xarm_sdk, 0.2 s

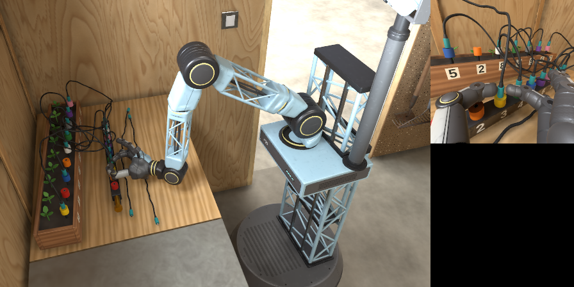R 787 -208 955, 80 -59 -10, -59 -81 0, 14, tips 0 -21 157, 30 100 173, 0 17 160, -30 99 174. Base. Camera 822 1015 2073, -28 -70 -66, -93 36 2
arm.set_servo_cartesian([786.6, -207.9, 955.0, -178.9, -84.4, -37.2])
arm.set_gripper_position(80)
arm.move_thumb(0.0, -20.7, 157.5)
arm.move_index(30.3, 99.7, 173.5)
arm.move_middle(0.0, 16.9, 159.9)
arm.move_ring(-30.3, 99.0, 173.9)
base.move(0.0, 0.0, 0.0)

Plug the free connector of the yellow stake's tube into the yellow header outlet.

arm.set_servo_cartesian([786.7, -207.7, 954.5, -178.9, -84.4, -37.1])
arm.set_gripper_position(125)
arm.move_thumb(0.0, -24.2, 157.4)
arm.move_index(30.3, 119.4, 161.6)
arm.move_middle(0.0, 21.3, 159.6)
arm.move_ring(-30.3, 119.0, 161.6)
base.move(0.1, 0.0, 0.0)
